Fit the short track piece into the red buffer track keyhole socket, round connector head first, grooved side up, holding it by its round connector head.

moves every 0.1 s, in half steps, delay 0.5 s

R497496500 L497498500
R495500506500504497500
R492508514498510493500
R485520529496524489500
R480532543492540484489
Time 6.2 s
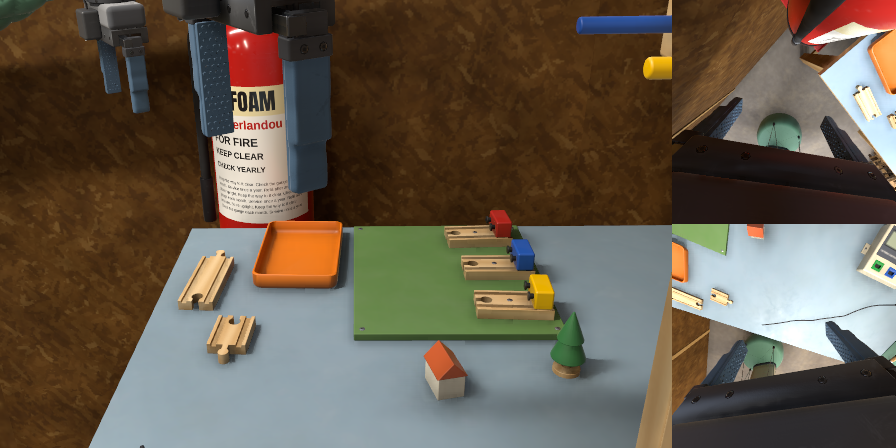C526 R484538353500600500553500415110e431499238 L425565487500600500553500415110e309557508

R475542552489554481500
R473548558487564477490
R473552558487570477500 L497496500
R476550555487572477489
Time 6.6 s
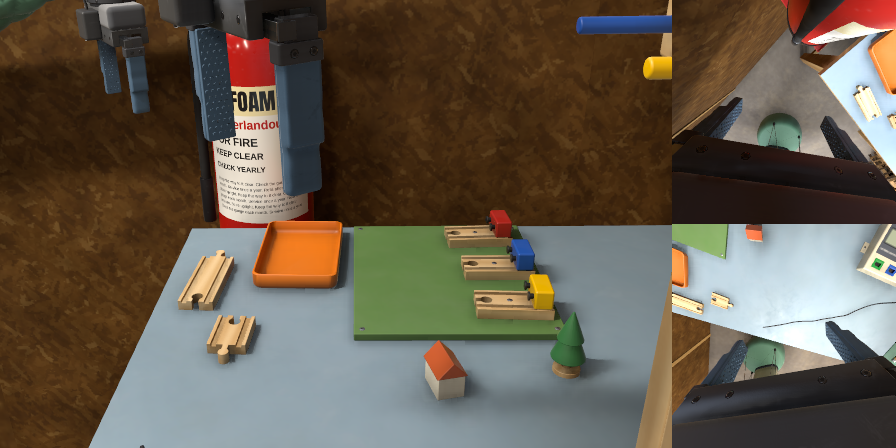C526 R483540355503600499549498413110e431499239 L425565487500600500553500415110e309557508

R477550550490572477500e530524586
R476548547493570480490e532494583
R476548547493572480500e534476584
R478546546495572481490e533470588
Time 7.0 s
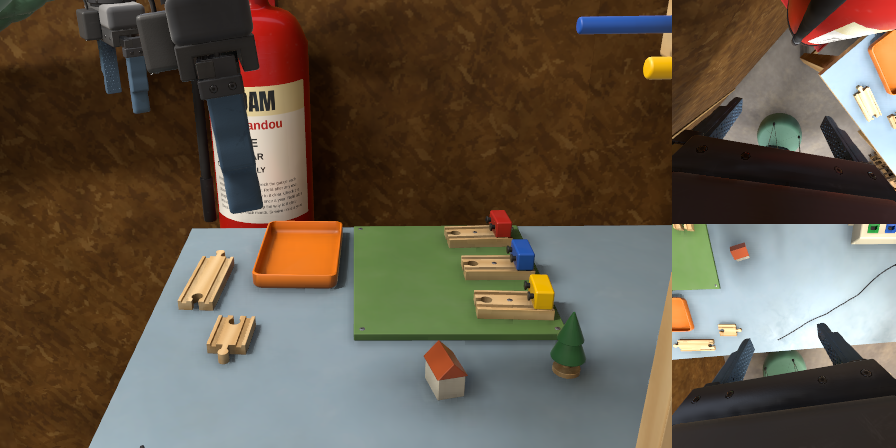C526 R479549365514598487509486401089e436505249 L425565488500600500553500415110e309557508

R479550547497574480500e530468589
R480552543499574482493e524480584
R478556541499574484500e516500581
R478562541501574486500e514506581
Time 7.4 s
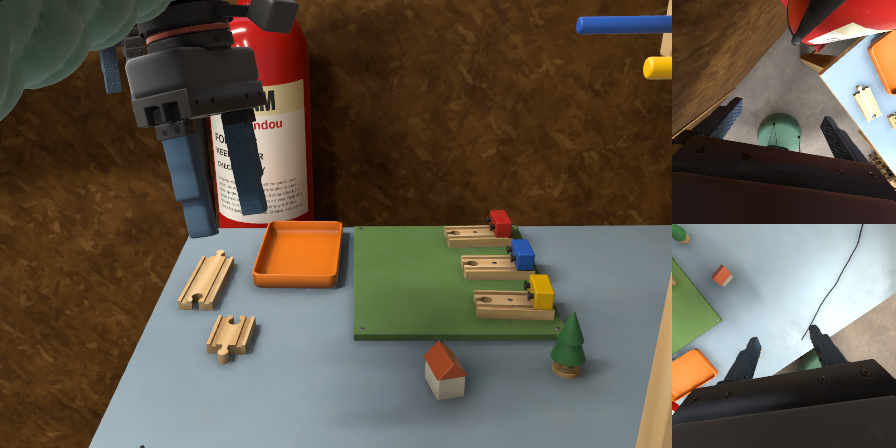C526 R475561376517594472457482411068e442509265 L425565487500600500553500415110e309557508

R480566540503572487500e507524573
R483566535504568488500e501540561
R485566526504556491500e495552546
R490560520503542492500
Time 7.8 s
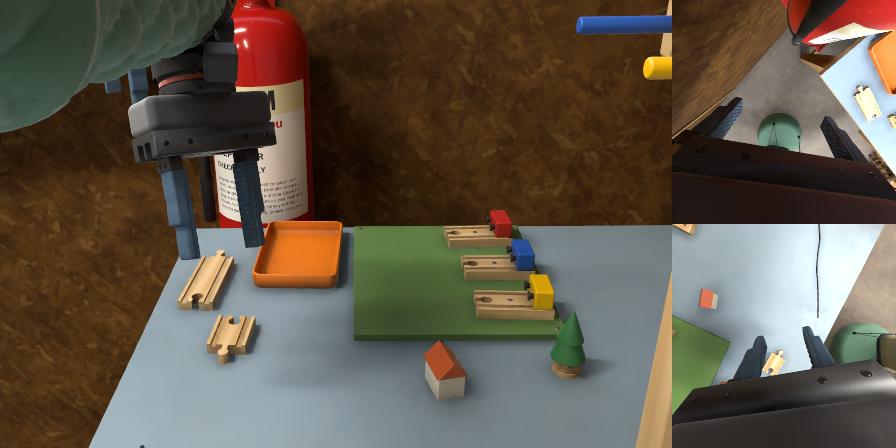C526 R471572385512591461416488446051e447502280 L425565488500600500553500415110e309557508

R491546511502524494500
R492530507502510497500
R496516502
hold
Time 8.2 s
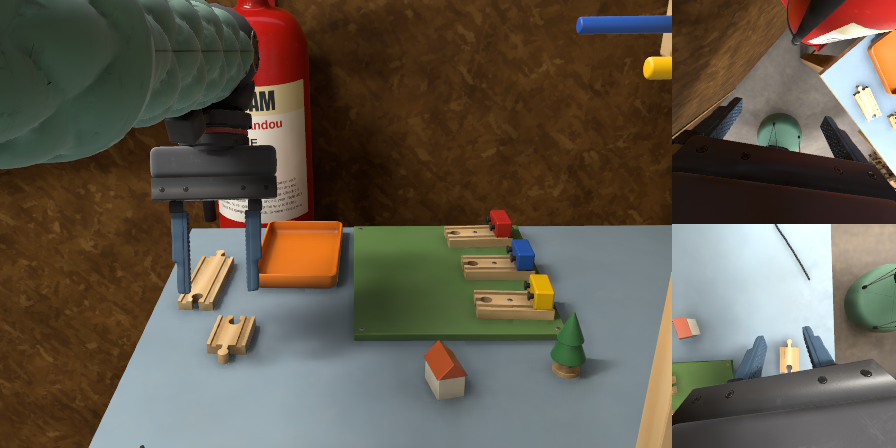C526 R468586393499591459400497494051e449506292 L425565487500600500553500415110e309557508

R497500500500500500500
hold
hold
hold
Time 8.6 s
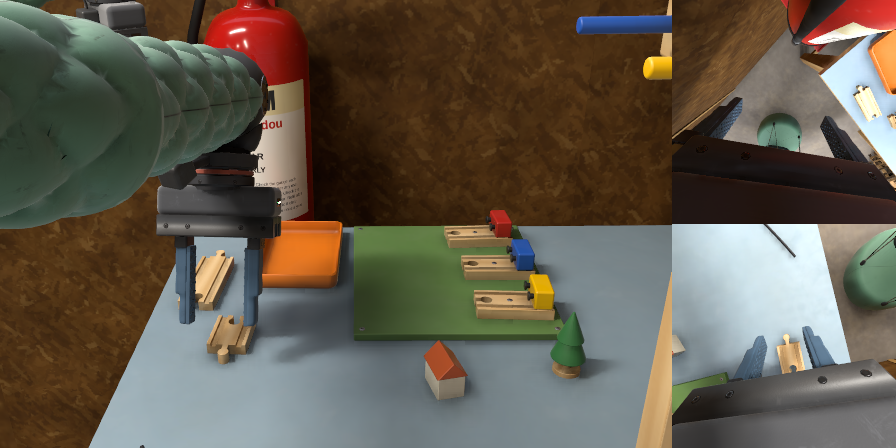C526 R467596395496592461400500510051e448512295 L425565488500600500553500415110e309557508

hold
hold
hold
R497494500
R494492501
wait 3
R497506498500500500473
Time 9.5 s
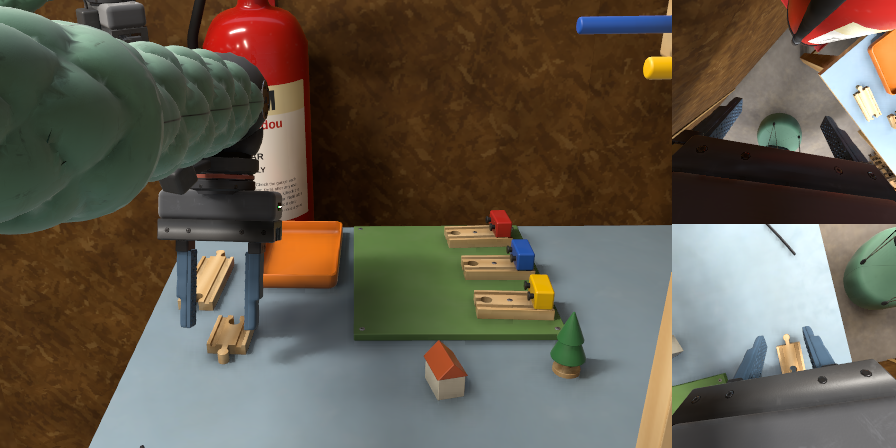C526 R467596395496592461400500510051e448513295 L425565487500600500553500415110e309557508

R496516499
R496526499
R497530500
R498526499
R497516500
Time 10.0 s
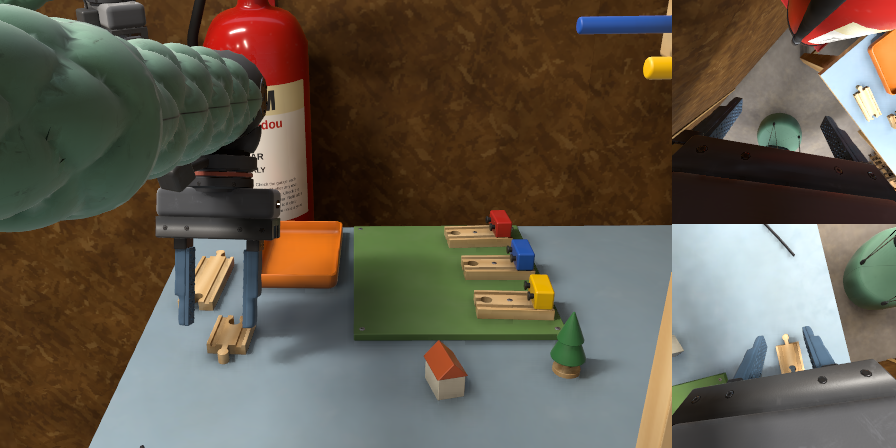C526 R466596395496592461400500510051e448513295 L425565487500600500553500415110e309557508

R497506500
R497500500
R497498500
hold
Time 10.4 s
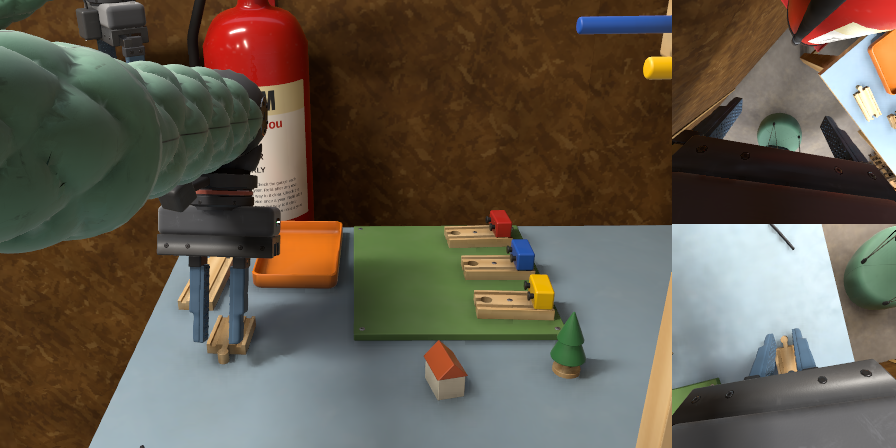C526 R466601395496592461400499510024e447515296 L425565488500600500553500415110e309557508

hold
hold
hold
R499498502501500498494
R500500500501500498476
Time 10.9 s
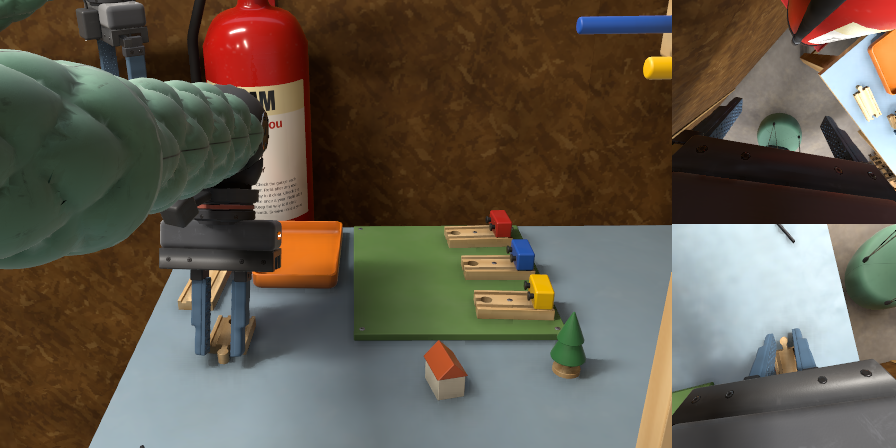C526 R466604395496592461400499510024e447517296 L425565487500600500553500415110e309557508

hold
hold
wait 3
R497484500
R499470502500498500500
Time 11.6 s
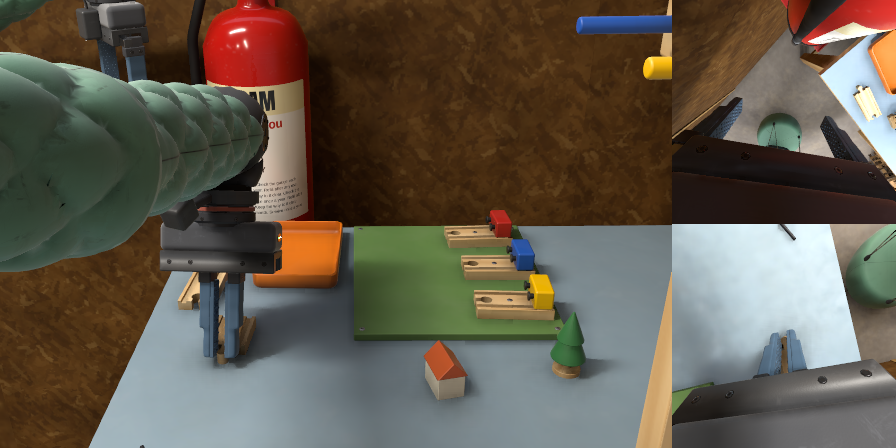C526 R466605395496592462400500510009e447517296 L425565488500600500553500415110e309557508

R510444507500488500500
R522426517498474499500
R547422534498458499500
R565438550499446502500
R581454559500436500500
R589466565501430498500
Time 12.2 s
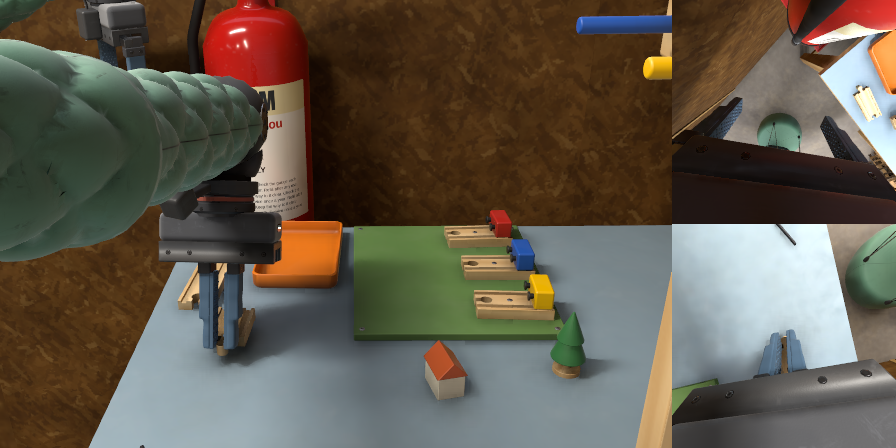C526 R467601395497592462400500508009e447516296 L425565487500600500553500415110e309557508

R590478564501428498500
R591484565501426498500
R593490566501424498500
R594496567501424498500
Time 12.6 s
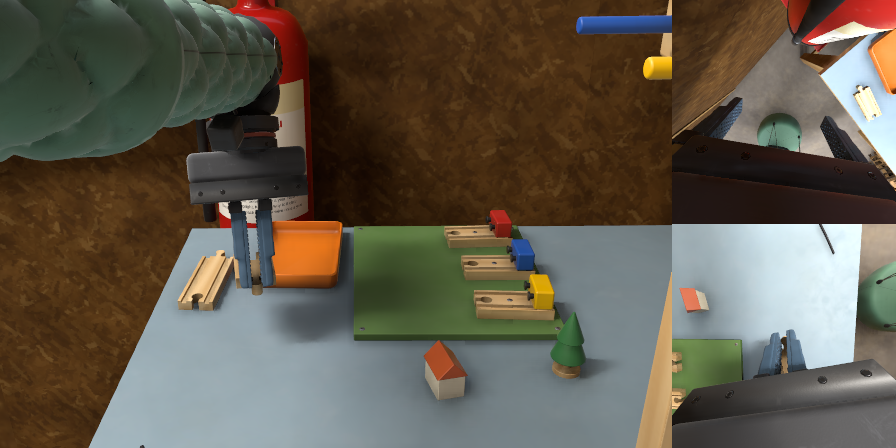C526 R478587403509592462403499476009e449507301 L425565487500600500553500415110e309557508

R594500567501426498500
R593506566501428498500
R589512565501434498500
R581514559501444498500
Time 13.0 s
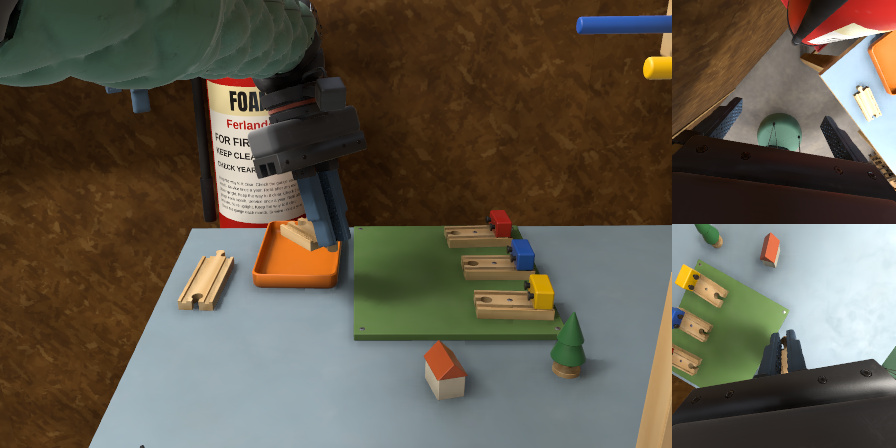C526 R497584416526592471428499431009e451501311 L425565488500600500553500415110e309557508

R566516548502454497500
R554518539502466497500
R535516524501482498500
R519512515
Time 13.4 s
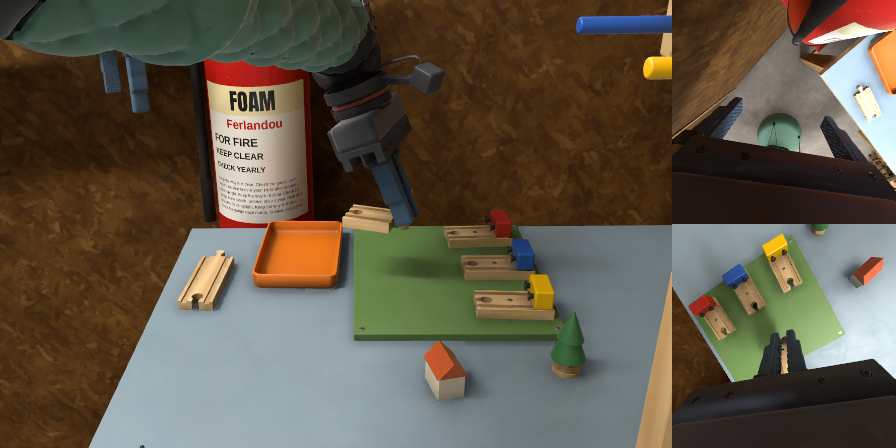C526 R518585430537592488472499404009e451499321 L425565488500600500553500415110e309557508

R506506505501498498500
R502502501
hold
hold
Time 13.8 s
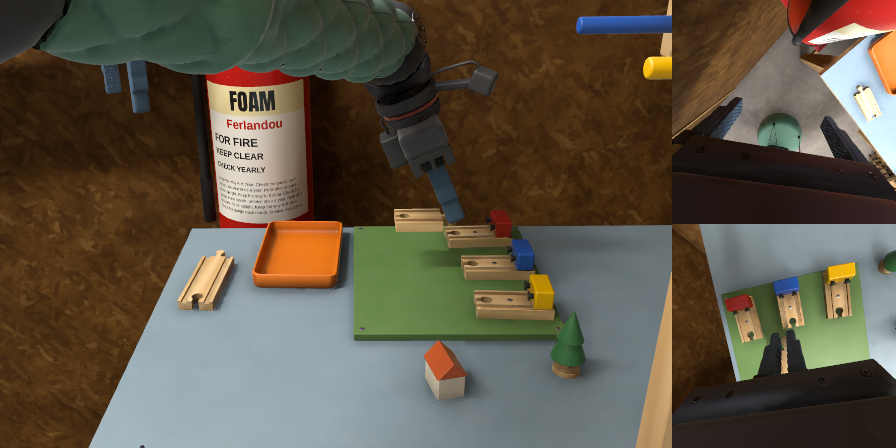C526 R531589440539592500501499400009e449502331 L425565488500600500553500415110e309557508

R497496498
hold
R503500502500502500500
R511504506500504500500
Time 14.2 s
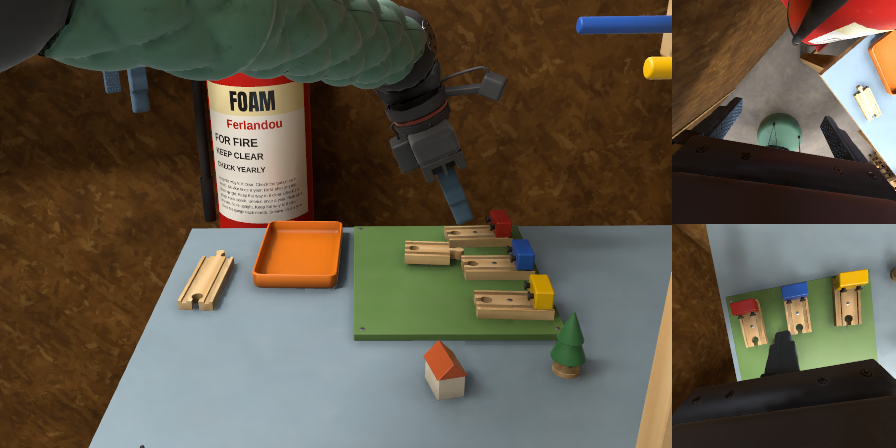C526 R533590442539592501502500400000e448504335 L425565488500600500553500415110e309557508

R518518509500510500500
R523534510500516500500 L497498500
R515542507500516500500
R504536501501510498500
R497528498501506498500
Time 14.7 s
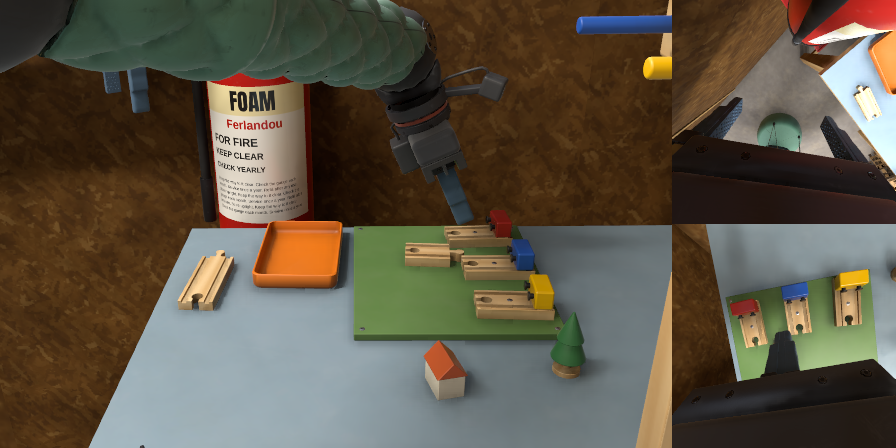C526 R534591442539592501502500400000e448504336 L425565488500600500553500415110e309557508

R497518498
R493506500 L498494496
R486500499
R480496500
